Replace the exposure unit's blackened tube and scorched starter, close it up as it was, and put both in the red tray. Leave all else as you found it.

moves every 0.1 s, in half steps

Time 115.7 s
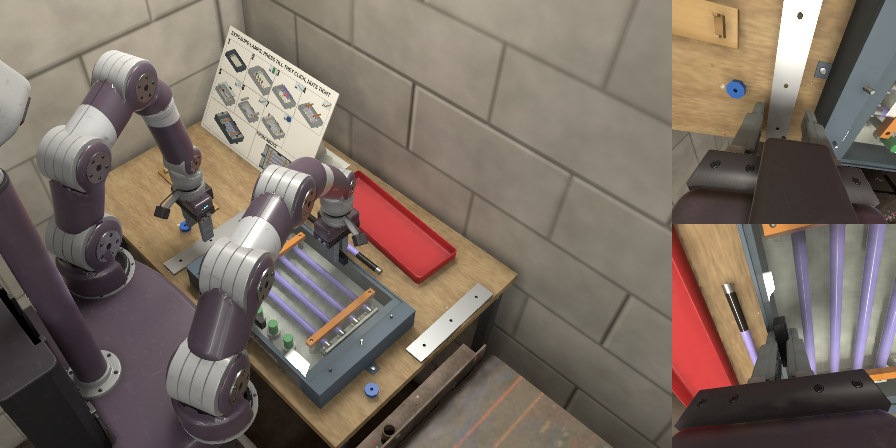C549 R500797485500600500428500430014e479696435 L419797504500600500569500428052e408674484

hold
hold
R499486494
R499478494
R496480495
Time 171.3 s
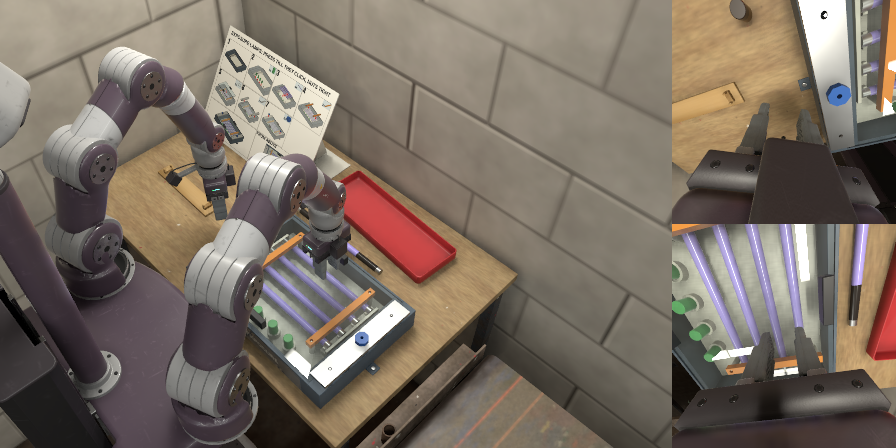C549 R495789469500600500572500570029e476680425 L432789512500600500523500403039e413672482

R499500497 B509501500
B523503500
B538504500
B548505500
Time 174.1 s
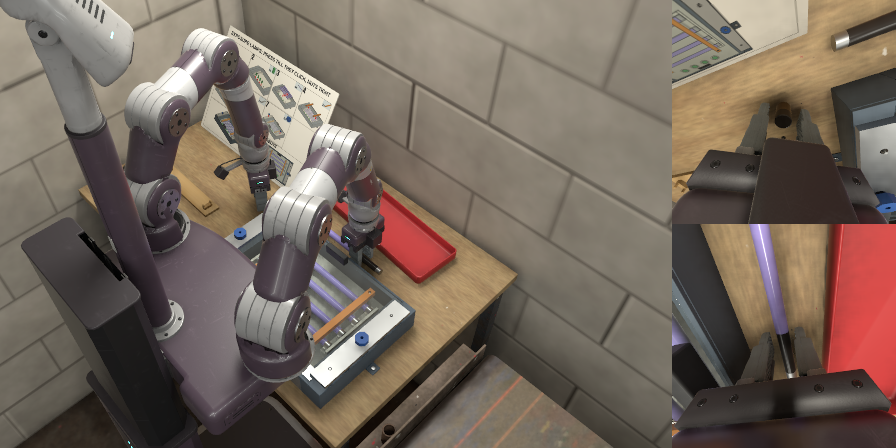C549 R515812495500600501572499570029e500695459 L452809537500600500523500403039e440685518

hold
R499498497500500500480 L501498498500500500473
hold
hold
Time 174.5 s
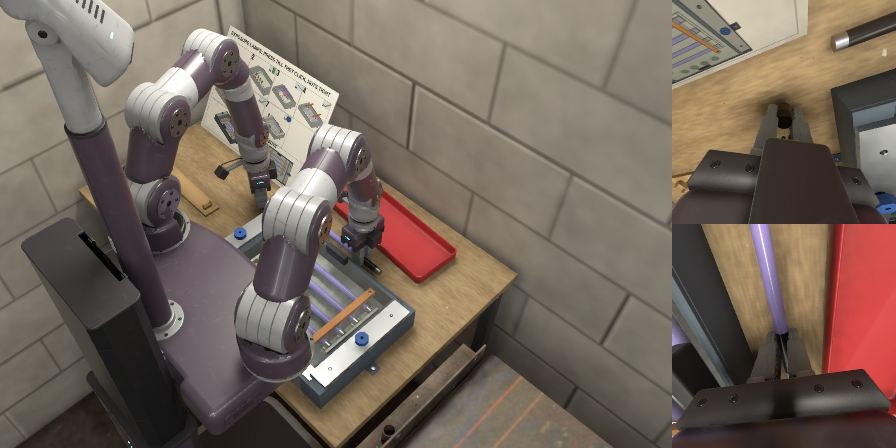C549 R515812495500600501572499570015e500695459 L452809537500600500523500403019e440686518

hold
L499494497
R501492498500500500494 L499484497
R501486498500500500504 L499470497500500500490
R499476497 L499440497
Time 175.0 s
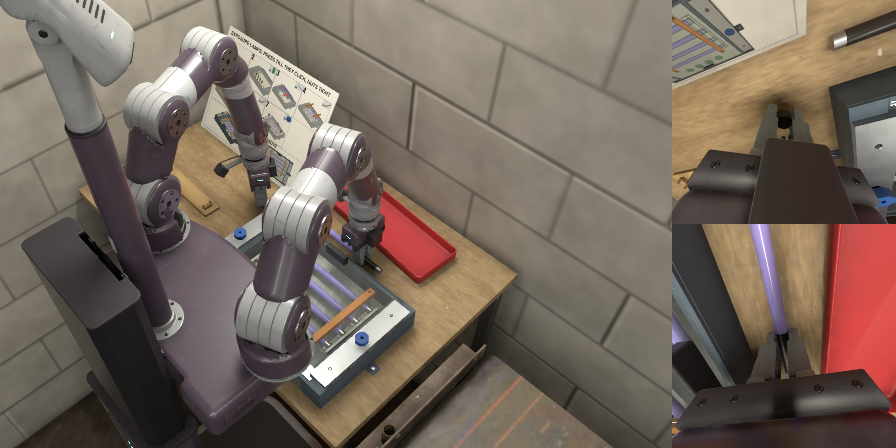C549 R515811495500600501572499570015e500695459 L452806537501600500523500403020e439683516

R499468497 L499410497
R501454498 L505396496500498500500
R504444501 L515402491499496502500
R518452505 L550434483499486502500
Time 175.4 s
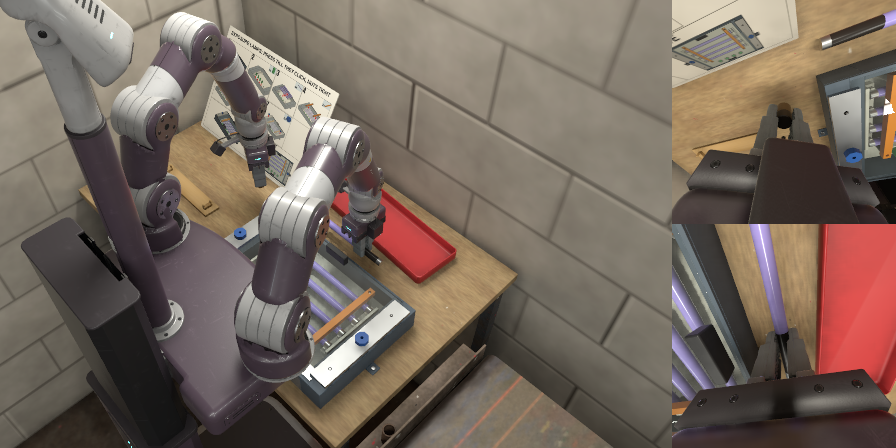C549 R515802495500600501572499570015e499688456 L453787537501600501525501403019e434669506

R536468511500502500500 L584470474499476502500
R553484518500504500500 L606492474498470499500
R563494520500506500500 L613498481499470497500
R565498521 L613500495499472497500
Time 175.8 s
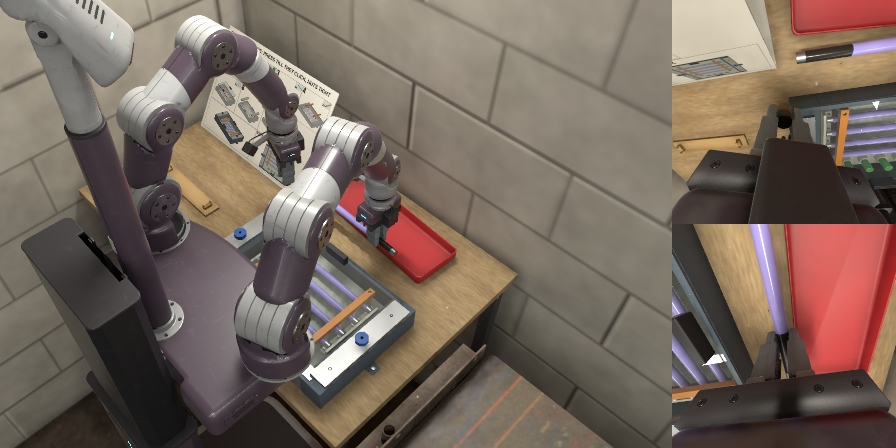C549 R525798499500600501574500568015e504689456 L473783533500600501543501410019e443670502

R565498521501504498500 L612498509499474497500
R565498521501504498500 L611498520499476497500
R564500523500504500500 L609502527501478498500
R561500524500506500500 L590524523501482498500
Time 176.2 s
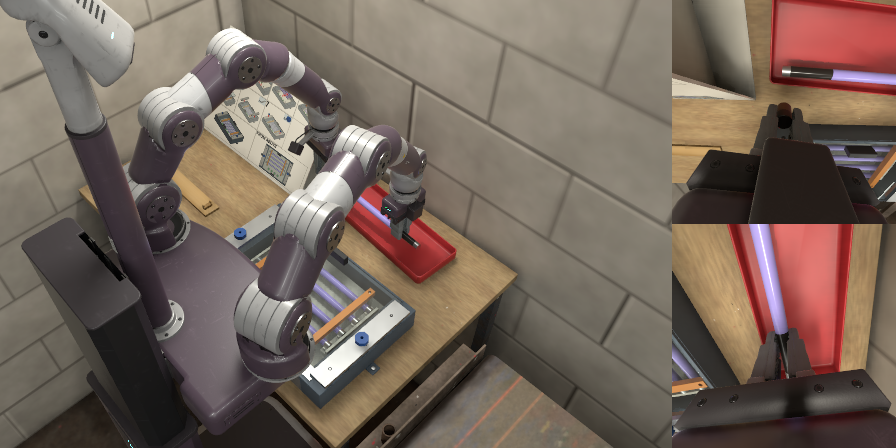C549 R539798504499600501575500566015e511696457 L496783536499600500558500418019e456679504

R554504519 L567546518501486498500
R537514513 L535568509
R520524506 L512576500
R506518502501502498500 L499552497
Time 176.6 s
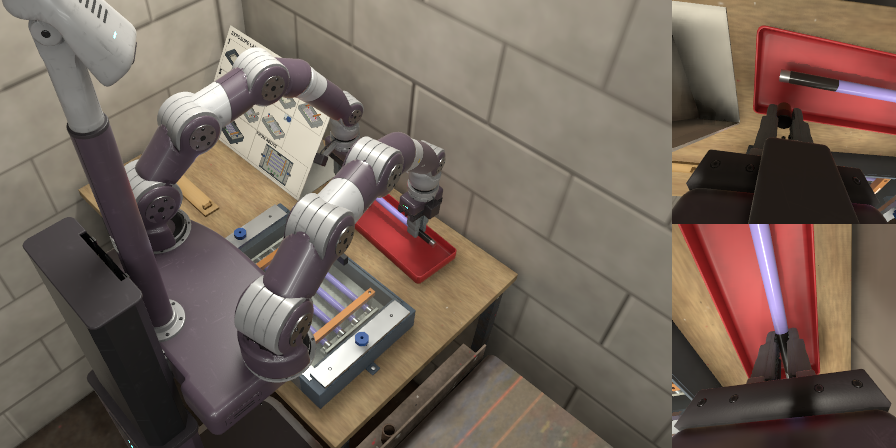C549 R547800507499600500577500564015e516703459 L505794539499600500563500422019e464691508

L497520498
hold
hold
R499522497 L500522500500498500500
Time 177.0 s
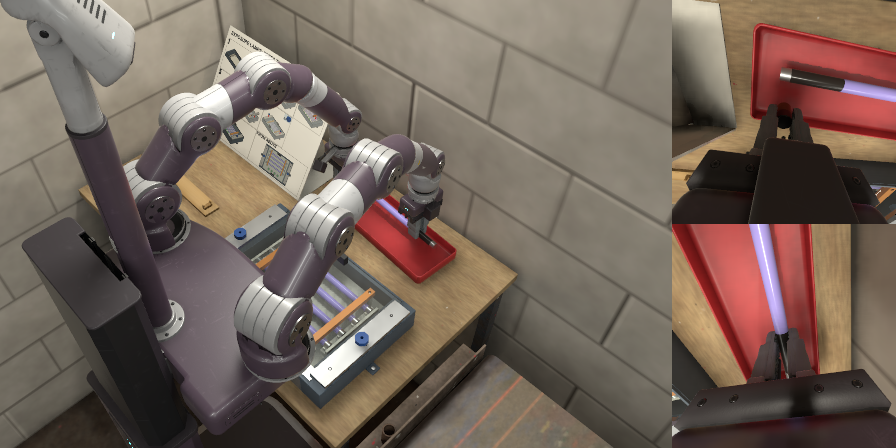C549 R548802507500600501577499564015e516704459 L505799539500600500563500422019e464693508

R499544497 L500544500
R498544499 L498544499
R500526500 L499528497
R498514499 L498514496
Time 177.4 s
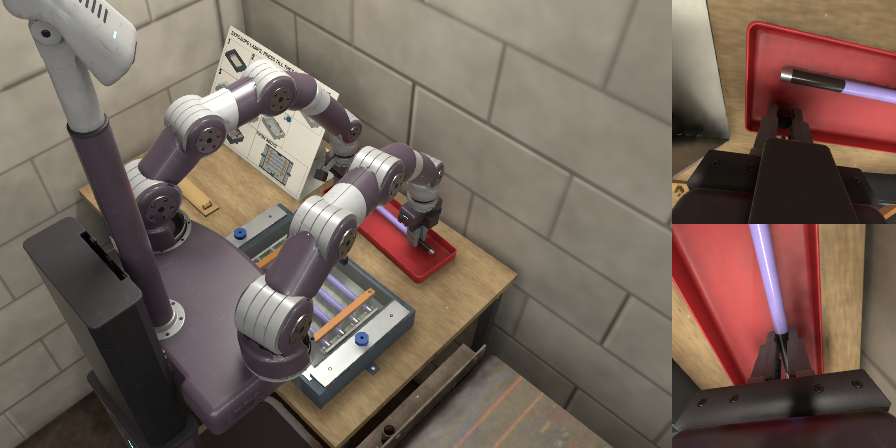C549 R548810507500600500577500564015e517710460 L505806539500600500563500423019e466699510

R498508496501498498513 L498506496501500498518
L498502499
hold
hold
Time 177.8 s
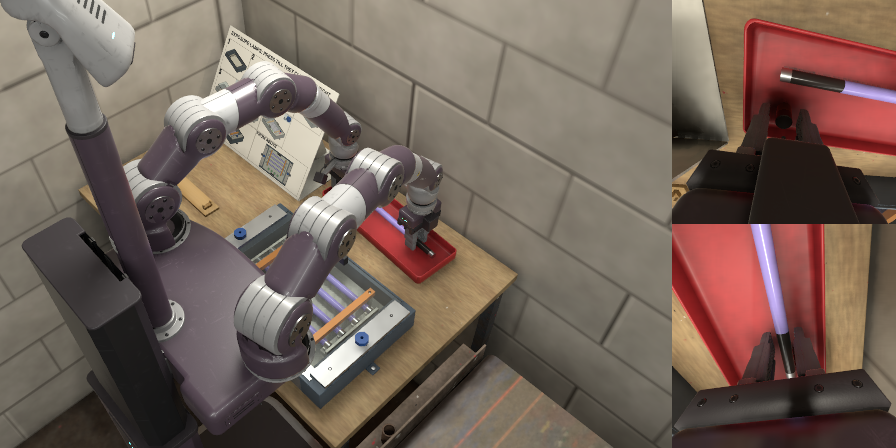C549 R548811507500600501577499564028e517711460 L505808539501600501563500423037e466700510

R498492499 L498492499
R498462499 L498464499
R498430496 L498430496
R493404488 L493404493
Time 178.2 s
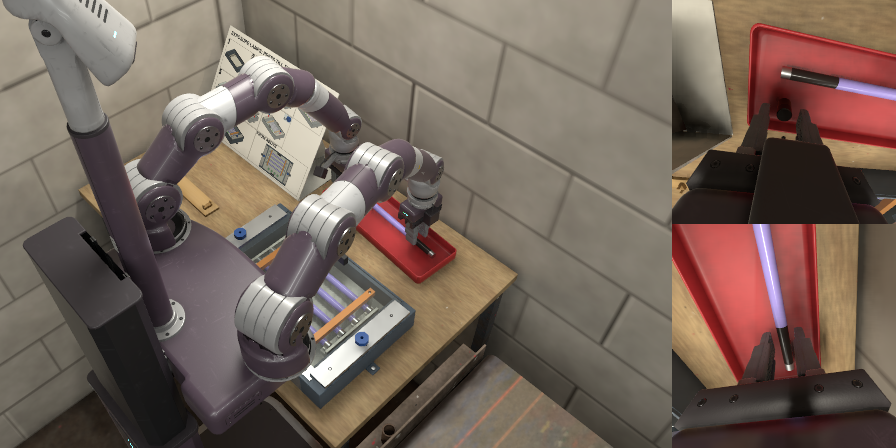C549 R548804507501600501577499564028e516705459 L505801539501600501563500423037e464694509

R487398477500500500519 L481398485499500502513
R476410453 L460410469
R467428430499500502532 L442428454500500500509
R461444421 L433446446
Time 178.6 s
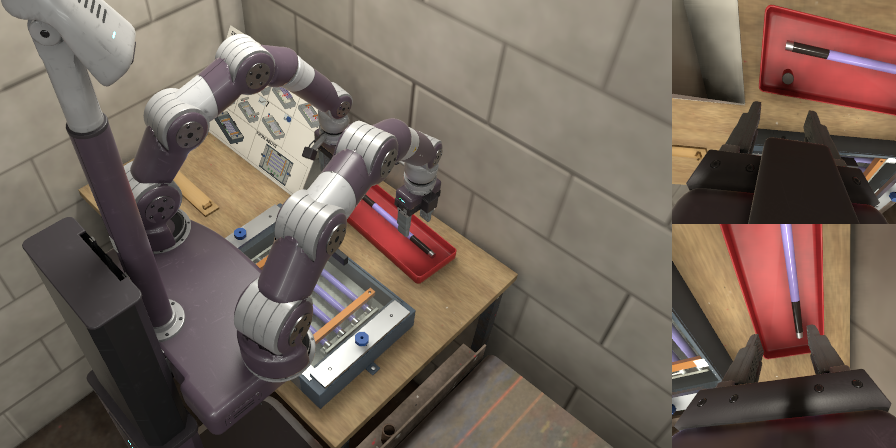C549 R544786499501600502577498564060e511687451 L498783533501600501563500423060e456678502

R464458428 L438458449
R478478454 L462476467
L484492487
R499500497
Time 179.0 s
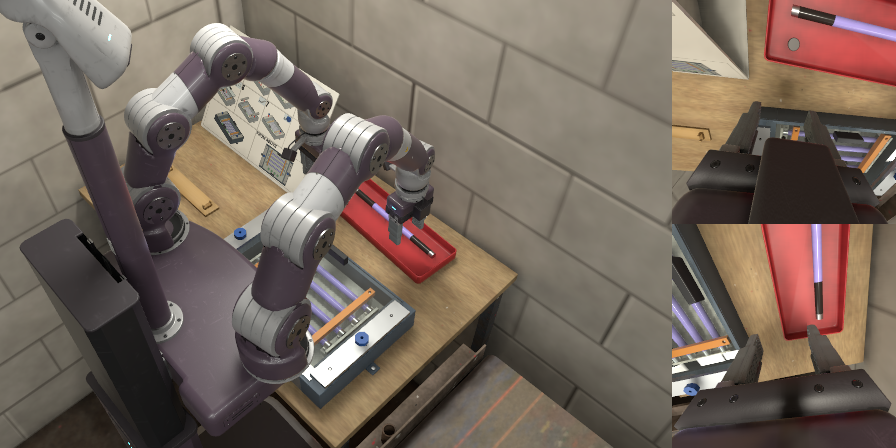C549 R539781489501600502577498564060e508678445 L489777526501600501563500423060e450670497

hold
hold
hold
hold
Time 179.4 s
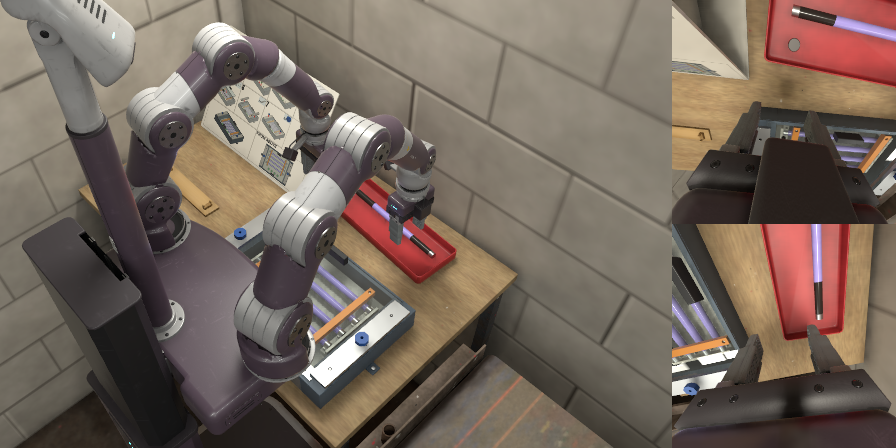C549 R539781489500600501577499564060e508678445 L490778527501600501563500423060e450670497

hold
hold
hold
hold
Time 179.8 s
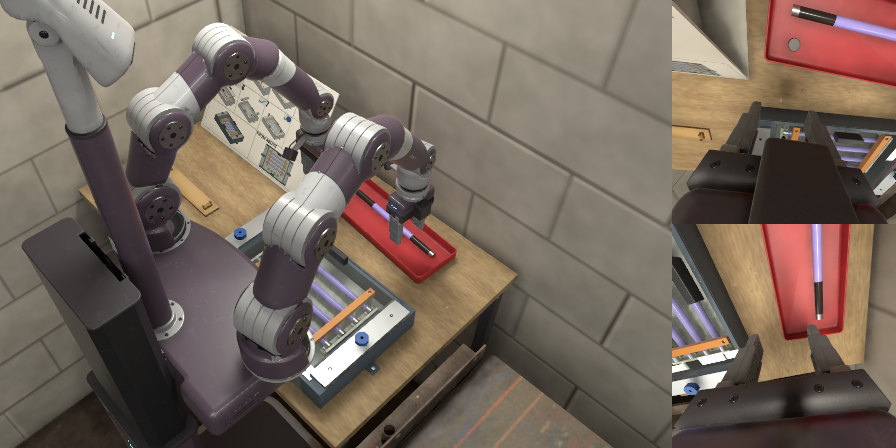C549 R539781489500600501577499564060e508678445 L490778527501600501563500423060e450671497

hold
hold
hold
hold
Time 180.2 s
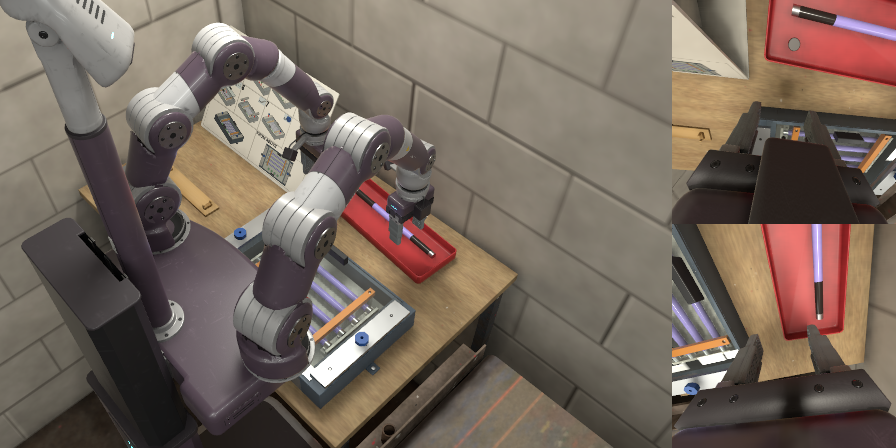C549 R539781489500600501577499564060e508678445 L489778527501600501563500423060e450671497

hold
hold
hold
hold
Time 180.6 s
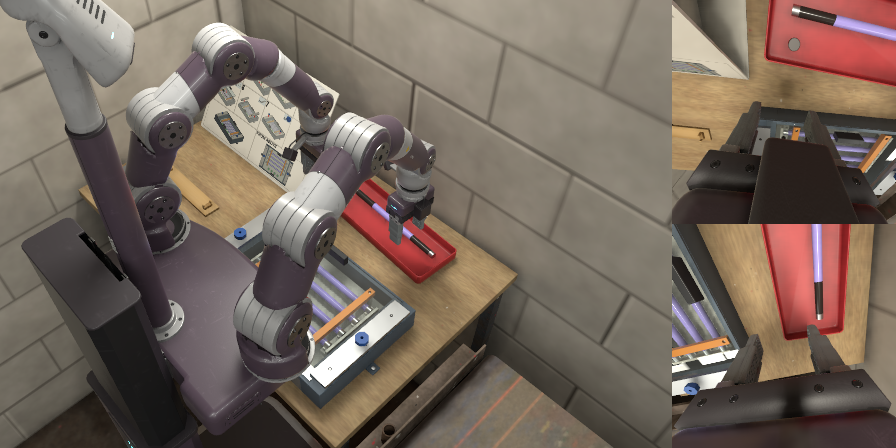C549 R539781489500600501577499564060e508678445 L489778527501600501563500423060e450671497

done
